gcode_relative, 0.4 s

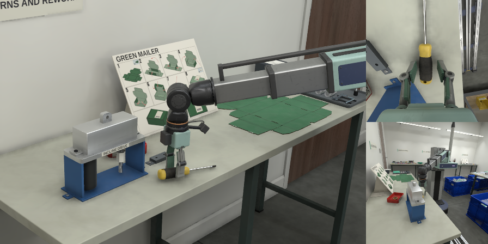R 551 -514 808, 0 0 -100, 27 96 0, 47. Camera 1678 520 1581, -69 -62 -38, -68 73 5

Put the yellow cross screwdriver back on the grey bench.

G91 G1 X-23.1 Y0.3 Z74.5
